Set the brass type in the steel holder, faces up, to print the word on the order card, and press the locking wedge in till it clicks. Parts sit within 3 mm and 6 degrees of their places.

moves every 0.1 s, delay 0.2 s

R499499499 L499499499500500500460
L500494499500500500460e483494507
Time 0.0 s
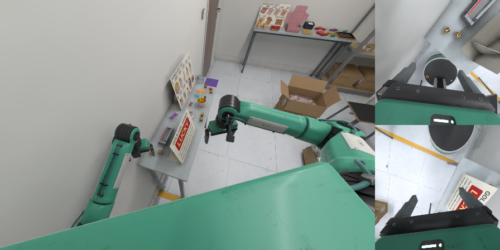C553 R536647336499600499403499476110e625601310 L441671324500600499597500524110e417651242

L500485499500500500460e464486515
L499474499501500500466e450476523
L498463499e444466531
L497500500500499500500
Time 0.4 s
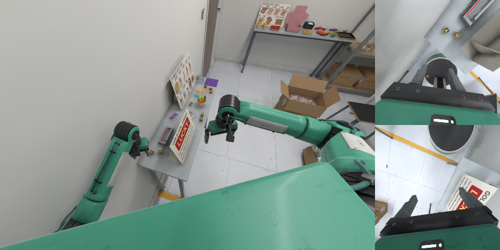C553 R536647336499600499403499476110e625601310 L442667324500600499597500524045e409648244

hold
hold
hold
hold
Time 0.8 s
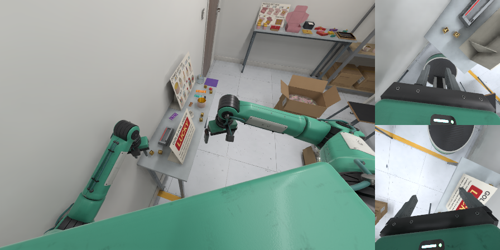C553 R536647337499600499403499476110e624601310 L442667324500600499597500524040e405646246

hold
L499499499 B500498502
B500493507
B501487513
B501481518
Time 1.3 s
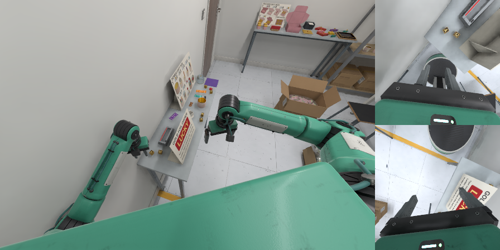C553 R536647336499600499403499476110e625601310 L442666324500600499597500524040e406646246

B501476523
B502471529
B503466535
B503461539
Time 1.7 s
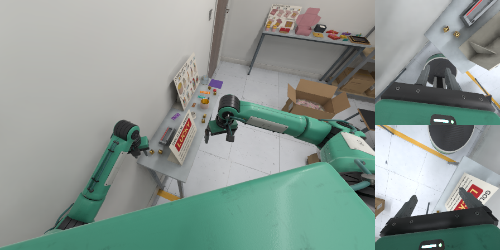C553 R536647336500600499403499476110e625601308 L443666324500600499597500524040e405646247

B503456544
B504451548
B505447552
B505444556
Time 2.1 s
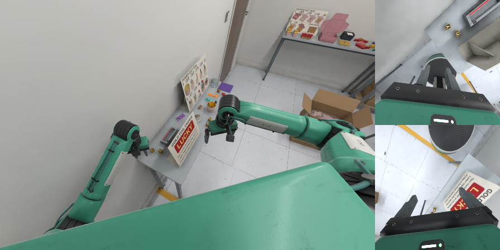C553 R536647336500600499403499476110e625601307 L443666324500600499597500524040e404646247

B505440559
B506437563
B507434566
B507432568
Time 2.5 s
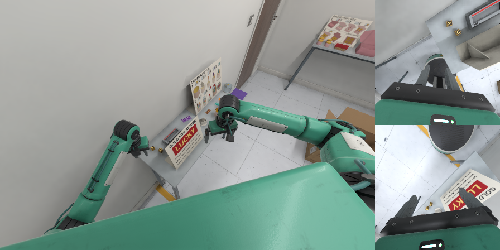C553 R536647337500600499403499476110e625601310 L443666324500600499597500524040e406646246

B507430569
B507428571
B508428572
B508428572
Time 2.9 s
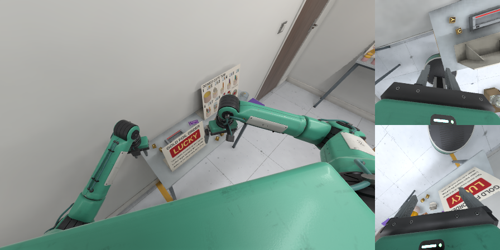C553 R536647337500600499403499476110e624601306 L442666324500600499597500524040e403646248

B508427572
B507428572
B507429572
B507430570
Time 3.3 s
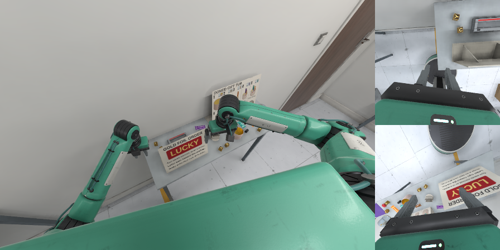C553 R536647337499600499403499476110e624601306 L442666324500600499597500524040e403646248

B507431568
B507434566
B507436563
B506439560
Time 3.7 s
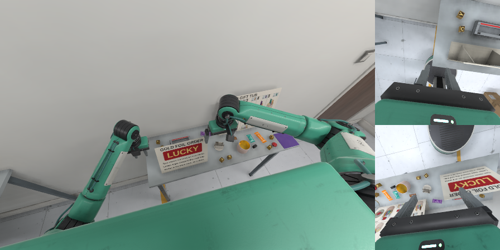C553 R536647337499600499403499476110e624601306 L442666324500600499597500524040e403646248

B505443557
B505447553
B504451549
B504455545
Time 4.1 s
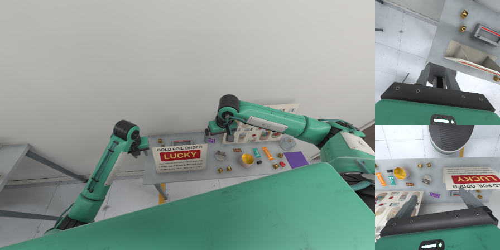C553 R536647336499600499403499476110e623601307 L442666324500600499597500524040e403646247

B503460540
B502465535
B502470530
B502475525
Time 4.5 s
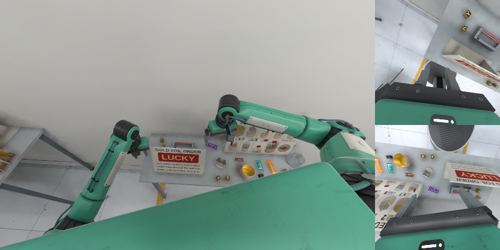C553 R536647336499600499403499476110e624601310 L442666324500600499597500524040e405646246

B501480519
B501486514
B501492508
hold
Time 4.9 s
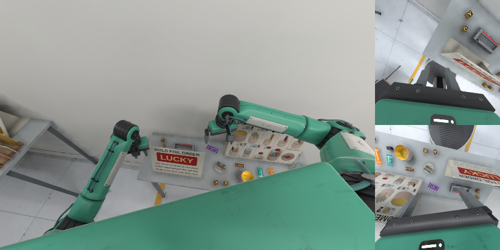C553 R536647336499600499403499476110e624601310 L442666323500600499597500524040e405646246

hold
hold
hold
hold
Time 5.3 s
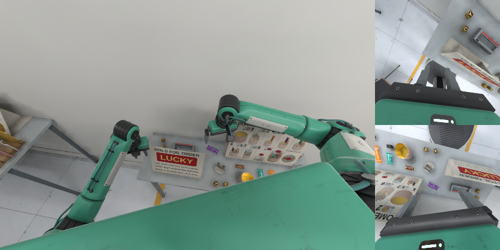C553 R536647336499600499403499476110e625601310 L442666323500600499597500524040e406646246

Le495497503
Le479489508
Le465481512
Le461476515
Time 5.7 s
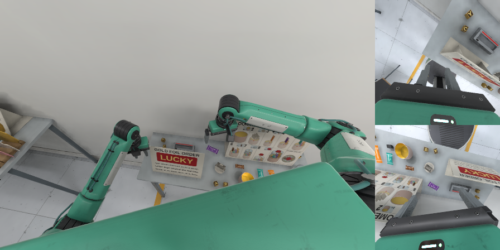C553 R536647336499600499403499476110e625601310 L443666324500600499597500524040e405646246

Le462473516
Le465470517
Le468468518
Le470467519
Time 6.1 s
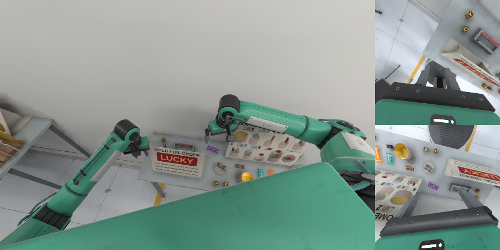C553 R536647336499600499403499476110e625601310 L443666324500600500597500524040e390636252

Le473466519
Le478467518
Le487479512
hold
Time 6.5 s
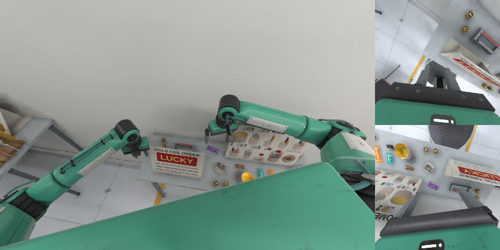C553 R536647336499600499403499476110e625601310 L443667323500600499597500524040e376622259

hold
hold
hold
R507501497500502500460
R516502495499506500460
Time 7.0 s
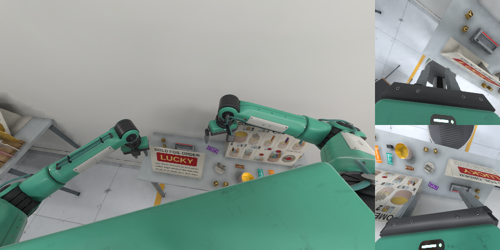C553 R536647336499600499403499476110e625601310 L443666323500600499597500524040e373617262

R531505491499511500460 L500499499
R544508488499515500462
R554510486498518500500
R558511486497520500500
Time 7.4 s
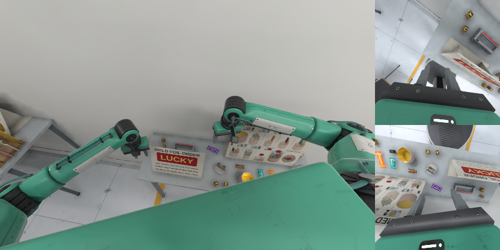C553 R544649334499600498401499485060e632597304 L443666323500600499597500524040e373617262

R559511486497521500500
R558511486498520500500
R557511486498520500500
R558511486498521501500
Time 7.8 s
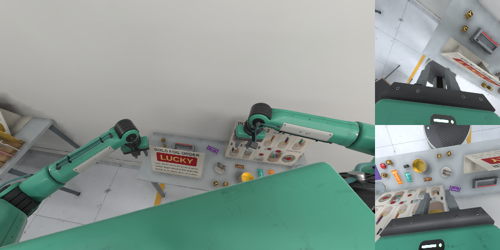C553 R568654329498600495401499514040e649580288 L442666324500600499597500524040e372617262

R558511486498521501500
R558511487498521501500
R558511488498521501500
R558511489498521501500
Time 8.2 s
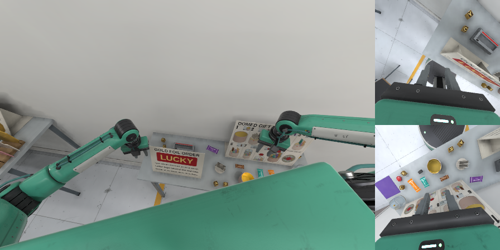C553 R594659324495600492410499544040e656555275 L442666324500600499597500524040e373617263

R558512489498521501500
R558512490499521502500
R558513493499521502500
R558514496499522501500
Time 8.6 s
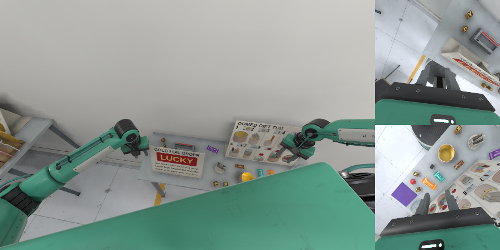C553 R620665319491599491429500571040e656540270 L442666324500600499597500524040e373617263

R557515499500523500500
R557517503500523500500
R555519507500523500500
R554522510500523500500
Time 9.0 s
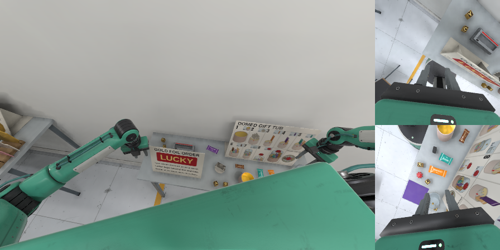C553 R646672318487599494457500590040e656539269 L442666324500600499597500524040e372617263

R550528512500522499500
R544534512500519499500
R531538509500514499500
R517537505500508499500
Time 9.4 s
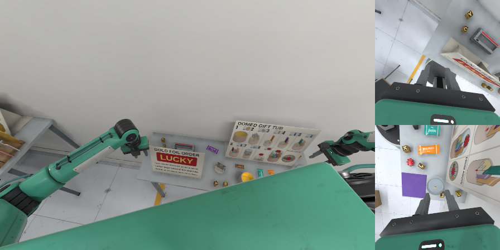C553 R670682323485599498490500600040e657552273 L442666324500600499597500524040e372617263

R506528502500504499500
R501517500
R499507499
hold
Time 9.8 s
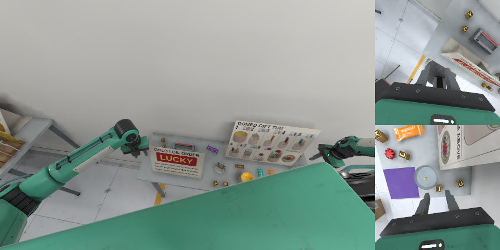C553 R680696326485599500505501600040e654570277 L442666324500600499597500524040e372617262

hold
hold
hold
hold
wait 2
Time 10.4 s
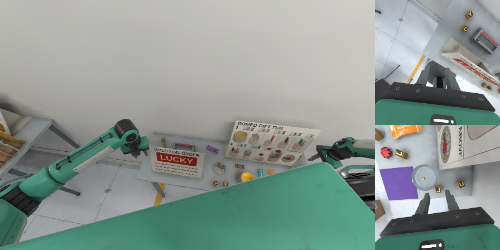C553 R680700326486599500505500600040e654572278 L442666324500600499597500524040e372617262

hold
R498498498
R498497498
hold
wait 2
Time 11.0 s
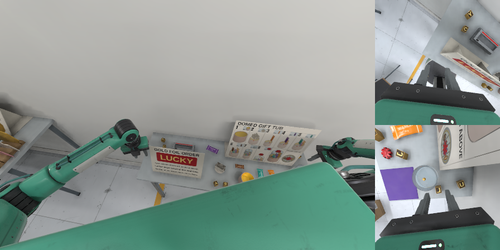C553 R680699326486599500505500600040e654572278 L442666324500600499597500524040e372617262

R503504499
R506509498501500500500
R506513498
R505515499
R501516499
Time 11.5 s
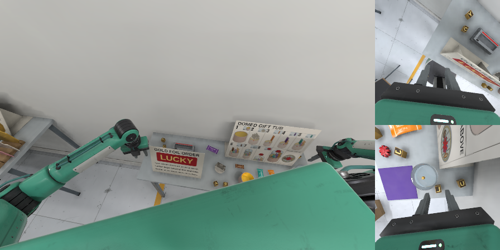C553 R681701326486599500505500600040e654574278 L442666324500600499597500524040e372617262

R500515499
R500513499
R499512498
R499510499
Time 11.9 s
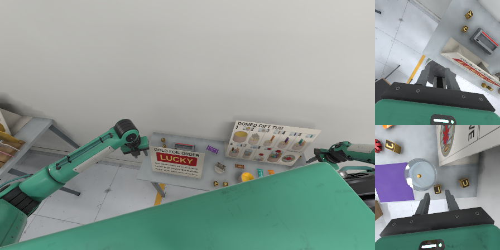C553 R683709326486599501505500600040e651583279 L442666324500600499597500524040e372617262

R499509499
R500507499
R499505499500500499460
R499502499
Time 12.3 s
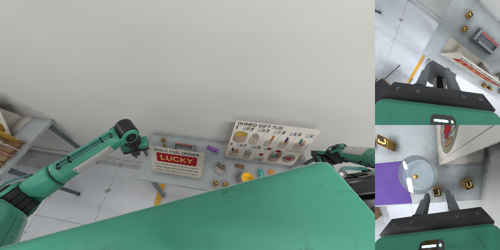C553 R683714326486599501505500600040e649589280 L442666324500600499597500524040e372617262

hold
hold
R499498499e499500504
R499491499e502492503
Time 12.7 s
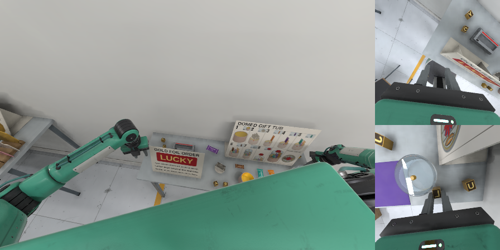C553 R683716326487599501505500600019e648590281 L442666324500600499597500524040e372617262

R500481499
R500465498
R497451498
R488443497500503500500
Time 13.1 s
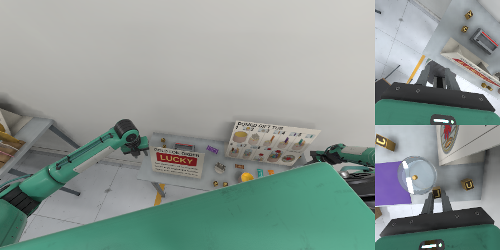C553 R682714326487599501505500600019e649586280 L442667324500600499597500524040e372617262

R475444497500507501500
R460453497500510501500
R449462497500513501500
R442472497500515501500
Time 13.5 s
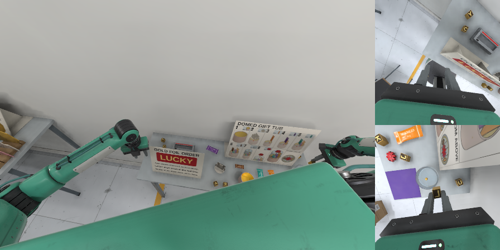C553 R677691325487599502510499599019e656561275 L442667324500600499597500524040e372617262

R439479497500515501500
R438485498500516501500
R438487499500516500500
R437489499500516500500e499498502
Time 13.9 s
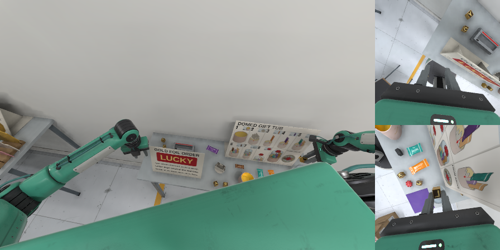C553 R654678324487599505531499595019e657545271 L442667324500600499597500524040e372617262

R436491501500517501500e501507500
R436492503500517501500
R437493504500517500500
R438495506501517500500
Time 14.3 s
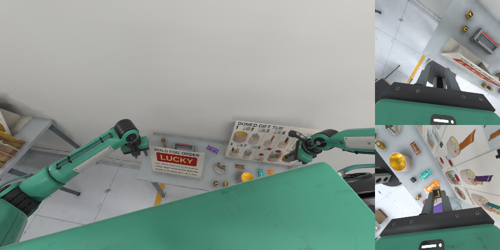C553 R626673324489599508553500585019e656543271 L442666324500600499597500524040e372617262

R438497507501517500500
R437498508500517500500
R438498511500517500500
R438500513501517501500
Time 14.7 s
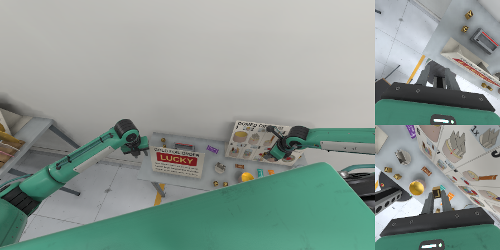C553 R599672327491599510572499569019e656555275 L442666324500600499597500524040e372617263

R438501514501517501500
R439503515500517500500
R440504516500517500500
R440505518501516500500e456558531
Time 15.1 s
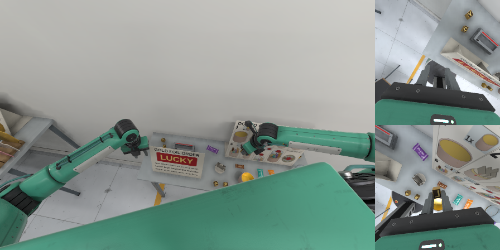C553 R575672332493599513586500551019e650581283 L442666324500600499597500524040e373617262

R441506519501516500500
R441508521500516500500
R442510521500516500500
R443513521501515500500
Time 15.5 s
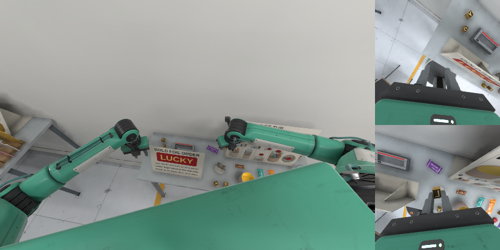C553 R546675341497599514597500525019e632607296 L442666324500600499597500524040e373617262

R445517521501515501500
R449524521501514501500
R455531519501513500500
R467535514501510500500
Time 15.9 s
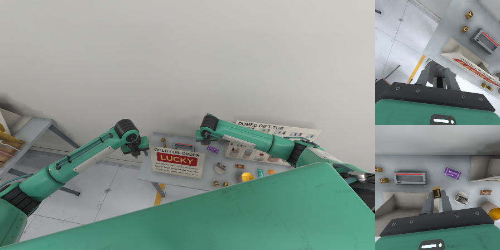C553 R521681350500599514600500501019e606624306 L443666323500600499597500524040e373617262

R481535508501506500500
R492528503
R499518500
R502509500
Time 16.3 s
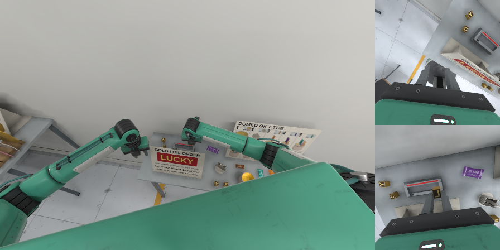C553 R506696357503599514599499485019e588632308 L443666323500600499597500524040e373617262

hold
hold
hold
hold
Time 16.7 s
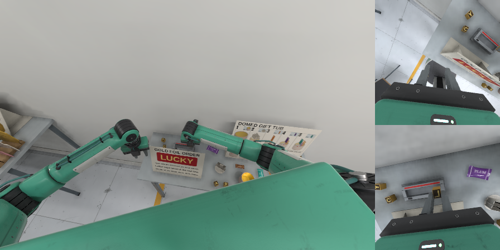C553 R505701357503599514599500485019e585633307 L443666323500600499597500524040e373617262

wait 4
R501499499
R502499499
hold
hold
R500499499
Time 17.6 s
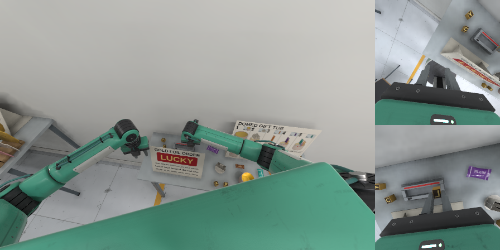C553 R505701357503599514599500485019e586633307 L443666323500600499597500524040e373617262

hold
R498501499499501500500
R497503498
R498507498
R500510499
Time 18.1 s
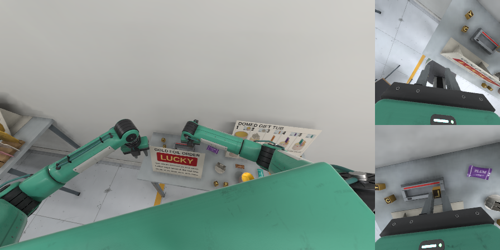C553 R505702357503599513599499485019e585633307 L443666323500600499597500524040e373617262

R500511499
R500511499
R501510499
R501508499
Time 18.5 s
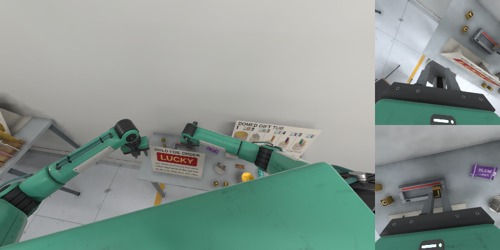C553 R504706357503599513599499485019e584634306 L443666323500600499597500524040e373617262

R502506498
R503504499
R502501499
R501500499
